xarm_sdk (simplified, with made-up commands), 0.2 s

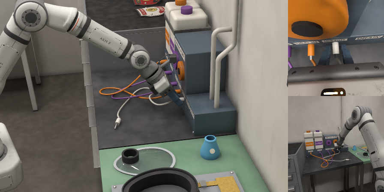R 728 -185 852, 57 -18 -80, -31 -95 0, 28. Base. Camera 9 -1464 1677, 37 80 -48, 90 -44 -4
arm.set_servo_cartesian([727.9, -184.7, 851.8, 179.9, -36.9, -17.8])
arm.set_gripper_position(214)
base.move(0.0, 0.0, 0.0)

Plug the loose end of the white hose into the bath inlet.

arm.set_servo_cartesian([721.1, -181.7, 861.5, 179.9, -36.9, -17.8])
base.move(-0.1, 0.0, 0.0)
